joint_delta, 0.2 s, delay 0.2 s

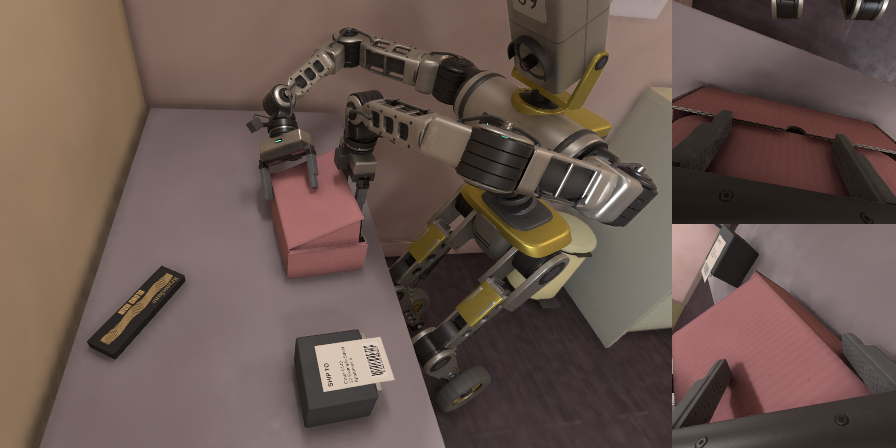R joints 87 64 -97 96 -42 48 -29, 483 -179 102, 17 80 -58, 66 -53 -53, 108. L joints 109 -10 -105 83 111 -76 -105, 360 -125 101, 0 0 -100, 21 98 0, 97. Torso joints 312. Base. Camera 775 459 676, -40 -60 -69, -88 46 12

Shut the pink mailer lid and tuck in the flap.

R497480494506433498432499 L522514520551505496539500 B500500500
